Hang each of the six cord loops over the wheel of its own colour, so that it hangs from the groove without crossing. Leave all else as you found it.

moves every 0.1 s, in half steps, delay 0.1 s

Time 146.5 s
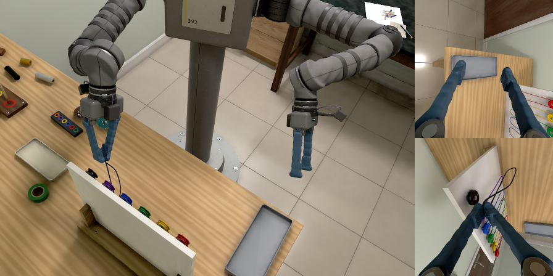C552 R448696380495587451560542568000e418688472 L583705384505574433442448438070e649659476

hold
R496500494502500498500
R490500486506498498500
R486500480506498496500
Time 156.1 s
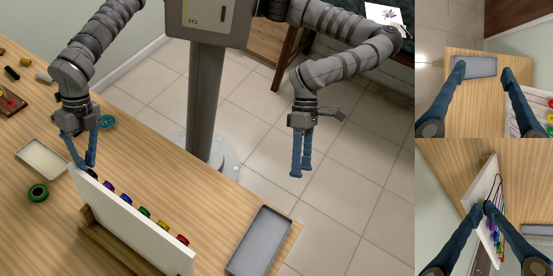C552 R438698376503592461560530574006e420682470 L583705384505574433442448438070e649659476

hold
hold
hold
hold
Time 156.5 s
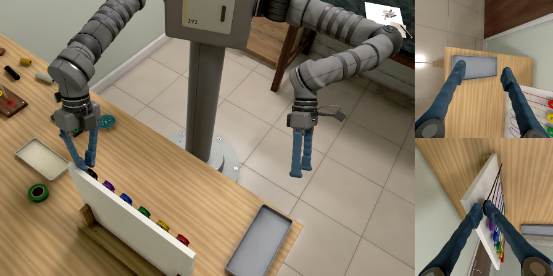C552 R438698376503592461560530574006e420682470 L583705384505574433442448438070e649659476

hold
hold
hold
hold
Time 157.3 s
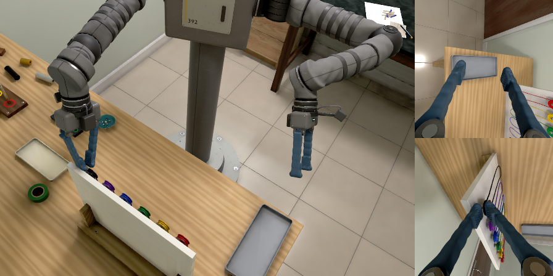C552 R438698376503592461560530574006e420682470 L583705384505574433442448438070e649659476

hold
hold
hold
hold
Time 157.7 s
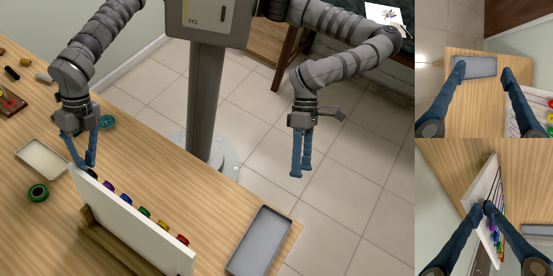C552 R438698376503592461560530574006e420682470 L583705384505574433442448438070e649659476

hold
hold
hold
R512496520496500500500
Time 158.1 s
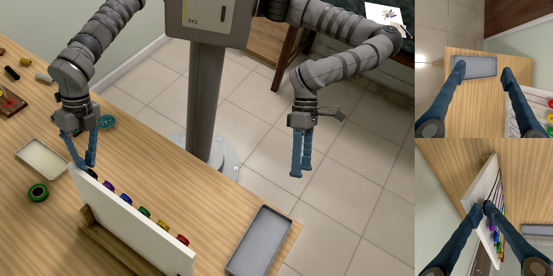C552 R438698376503592461560530574006e420682470 L583705384505574433442448438070e649659476

R526494544494502500540
R538490574490502500540
R544490592488504500540
R540492606486504500540e436538548
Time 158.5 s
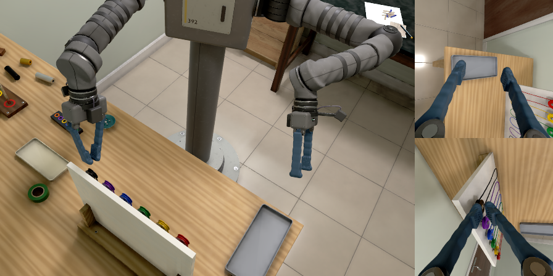C552 R442697382502590457561533572006e415686473 L583705384505574433442448438070e649659476

R536496614486504500540e434530554
R526500616486504500540e432522558
R520508618488502500535e432516560
R512522614488502498500
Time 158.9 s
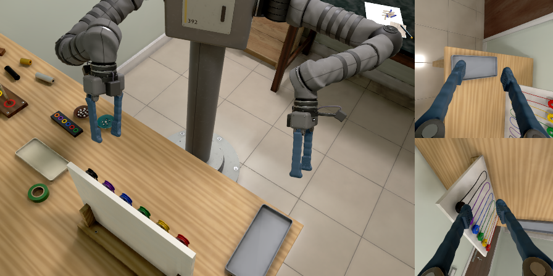C552 R448695401500585448563541566053e403692483 L583705384505574433442448438070e649659476

R506536606488504498500
R502546578490504498500
R502548548492502500500e482544544
R500534520e496536524
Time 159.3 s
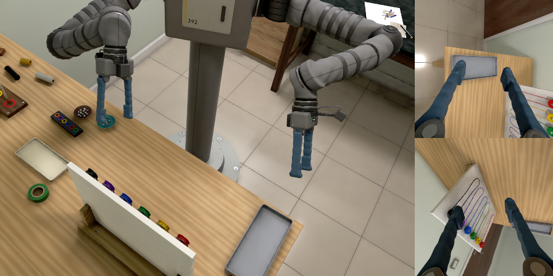C552 R450700420499580440565546561080e393697495 L583705384505574433442448438070e649659476

R500518508
hold
hold
hold
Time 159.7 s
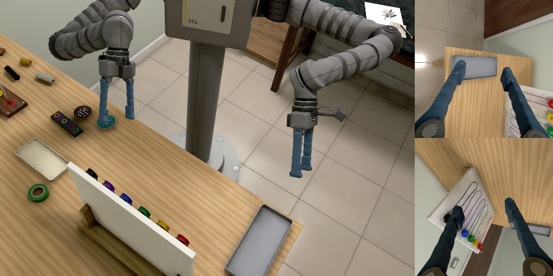C552 R450705422499579439565547560080e393702498 L583705384505574433442448438070e649659476

hold
hold
hold
hold
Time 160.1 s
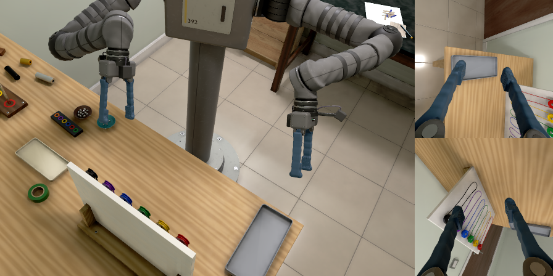C552 R450705422499579439565547560080e393702498 L583705384505574433442448438070e649659476

hold
hold
hold
hold
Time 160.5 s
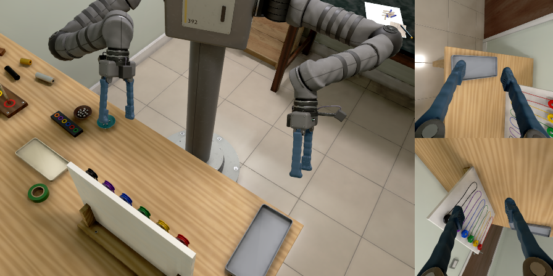C552 R450705422499579439565547560080e393702498 L583705384505574433442448438070e649659476

done
